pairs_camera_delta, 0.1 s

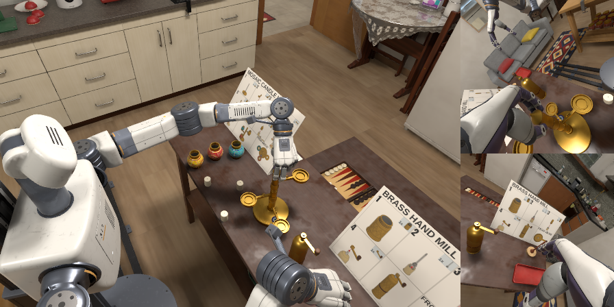R 190 322 708, 0 69 72, 98 -16 15, 96, tips 15 -12 123, 21 106 124, 4 106 125, -13 107 122, -28 104 102. L 158 67 1057, 0 69 72, -6 -72 69, 22, tips 16 -27 124, 24 -64 125, 6 -64 125, -10 -43 56, -22 -42 51. Base. Camera 1044, 0 -69 -72

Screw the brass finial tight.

R: position x=+0 y=-1 z=+0 | L: position x=+0 y=-1 z=+0 rotation rx=+0.1 ry=-16.9 rz=-17.7 grip=+11 thumb thumb_x=+0 thumb_y=+5 thumb_z=+0 index index_x=+0 index_y=-7 index_z=+0 middle middle_x=+0 middle_y=-7 middle_z=+0 ring ring_x=+0 ring_y=+2 ring_z=+3 little little_x=+0 little_y=+1 little_z=+3 | base forward=+0 left=+0 turn_left=+0.0
